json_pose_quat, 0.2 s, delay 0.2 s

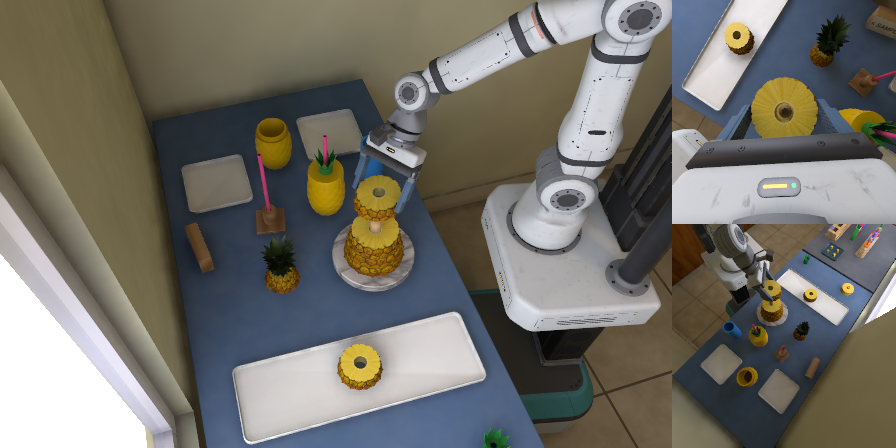R 442 1 233, 31 35 -88, 75 -66 0, 93. Camera 583 747 1162, -4 -59 -81, -100 7 0
{"arm": {"position": [0.442, 0.001, 0.233], "rotation": [0.099, -0.883, -0.401, -0.221], "gripper": 0.093}}

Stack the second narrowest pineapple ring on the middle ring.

{"arm": {"position": [0.442, 0.000, 0.214], "gripper": 0.089}}
